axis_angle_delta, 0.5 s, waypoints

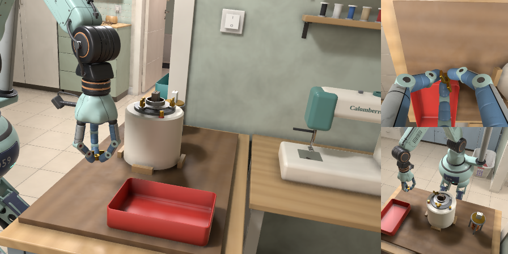R 433 -177 132, 0 0 -100, 46 89 0, 12, tips 0 -13 146, 13 7 146, -12 7 146. Base. Camera 760 -838 494, -16 92 -36, 97 21 10

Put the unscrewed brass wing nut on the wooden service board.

position: -3.4 -3.9 -8.8; rotation: -0.16 -0.13 -0.98 1.7; gripper: 0.0; thumb: 0.0 0.4 -0.2; index: -0.9 -0.5 -0.5; middle: 0.7 -0.1 -0.3
base: 0.0 0.0 0.0
